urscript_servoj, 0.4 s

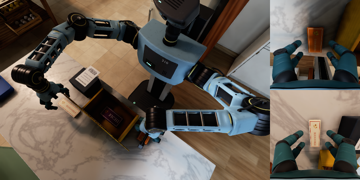R joints 119 32 -115 60 -65 95 21, 579 -263 986, 0 0 -100, -100 -4 0, 59, tips 19 -38 131, 19 38 131, -19 38 131, -19 -38 131. L joints 140 41 -124 109 -55 82 -29, 424 164 968, 0 0 -100, 11 -99 0, 69, tips 19 43 131, 19 -43 131, -19 -43 131, -19 43 131. Torso joints 570. Base. Camera 553 165 1616, -35 -25 -90, -62 78 3
servoj([2.0812, 0.5659, -2.0030, 1.0551, -1.1360, 1.6593, 0.3708]) # right
rq_move(120) # right
set_thumb([0.019, -0.038, 0.131]) # right
set_index([0.019, 0.038, 0.131]) # right
set_middle([-0.019, 0.038, 0.131]) # right
set_ring([-0.019, -0.038, 0.131]) # right
servoj([2.4403, 0.7106, -2.1726, 1.9040, -0.9663, 1.4248, -0.5117]) # left
rq_move(97) # left
set_thumb([0.019, 0.043, 0.131]) # left
set_index([0.019, -0.043, 0.131]) # left
set_middle([-0.019, -0.043, 0.131]) # left
set_ring([-0.019, 0.043, 0.131]) # left
set_torso([0.570])
set_base([0.000, 0.000, 0.0000])

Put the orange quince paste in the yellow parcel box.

rq_move(119) # right
set_index([0.019, 0.039, 0.131]) # right
set_ring([-0.019, -0.039, 0.131]) # right
servoj([2.3684, 0.7210, -2.2111, 1.9662, -1.0519, 1.3252, -0.4713]) # left
rq_move(96) # left
set_base([0.000, 0.000, 0.0001])
